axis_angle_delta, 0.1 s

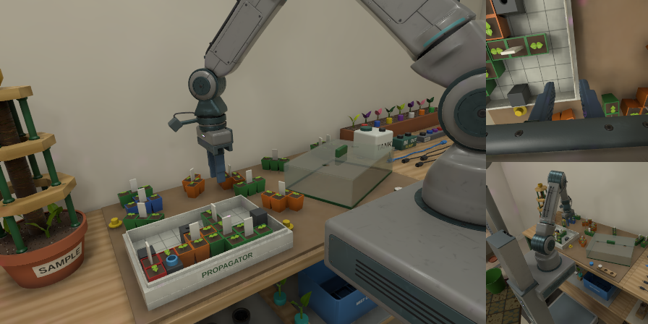R 512 245 920, 1 -1 -100, 100 -4 1, 32. Camera -148 527 1206, 83 -45 -34, -50 -86 -7

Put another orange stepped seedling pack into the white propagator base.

position: 4.9 -3.3 -0.1; rotation: -0.01 0.00 -1.00 1.5
